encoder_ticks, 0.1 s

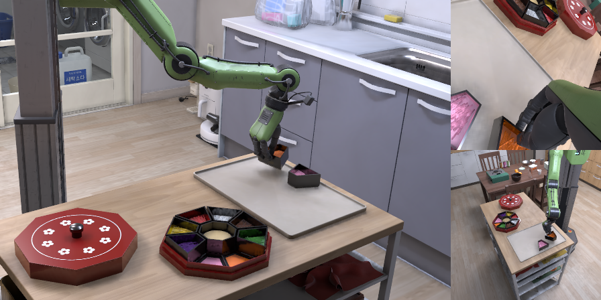R joints 33 7 55 -105 137, 530 -240 73, 21 31 -93, -77 -53 -35, 0, tips 15 40 124, 24 54 125, 7 54 125, -10 43 56. Torso joints 875. Base. Camera 106 -1852 788, 17 90 -39, 99 -16 5
2424,2125,2673,854,3608,0,15,40,124,24,54,125,7,54,125,-10,43,56,875,0,0,2048

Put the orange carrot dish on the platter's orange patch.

2419,2135,2735,791,3595,0,16,48,121,23,50,124,6,50,123,-10,43,56,875,0,0,2048
